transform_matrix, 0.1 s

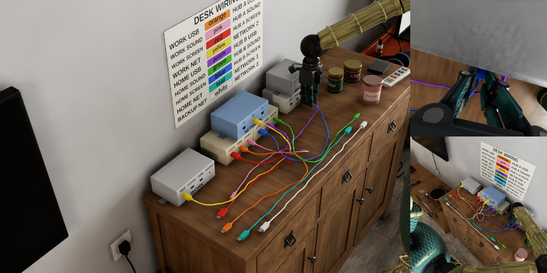R 700 -253 53, -1 0 -100, 0 -100 0, 19. Camera -135 1241 1211, 54 -57 -62, -76 -65 -6
matrix: 1.000 0.004 -0.011 0.700 0.004 -1.000 0.004 -0.253 -0.011 -0.004 -1.000 0.053; gripper: 0.019

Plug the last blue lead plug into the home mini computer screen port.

matrix: 1.000 -0.003 -0.001 0.706 -0.003 -1.000 0.000 -0.253 -0.001 0.000 -1.000 0.053; gripper: 0.000
